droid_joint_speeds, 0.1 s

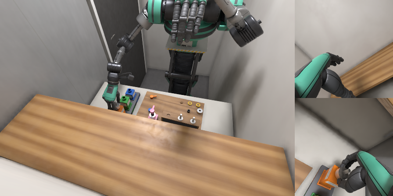R joints 31 41 -21 92 34 -72 23, 570 -319 169, 0 0 -100, 100 -8 0, 29, tips 15 25 124, 24 68 125, 6 69 125, -10 40 61, -21 40 55. L joints 96 8 -48 83 25 -96 46, 582 2 625, 50 0 -87, -87 0 -50, 96, tips 15 12 123, 21 -106 124, 4 -106 125, -13 -107 122, -28 -104 102. Torso joints 354. Base. Camera 980 46 855, -57 -23 -78, -28 96 -8

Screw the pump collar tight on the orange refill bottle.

[0.25, -0.58, -0.16, -0.20, -1.30, -1.05, 1.81, 0.85, 0.000, -0.012, 0.000, 0.001, 0.014, 0.000, 0.000, 0.000, 0.000, 0.001, 0.008, -0.014, 0.000, 0.000, -0.012, 0.00, 0.00, 0.00, 0.00, 0.00, 0.01, 0.00, 0.00, 0.000, 0.000, 0.000, 0.000, 0.000, 0.000, 0.000, 0.000, 0.000, 0.000, 0.000, 0.000, 0.000, 0.000, 0.000, 0.000, 0.000, 0.000, 0.00]
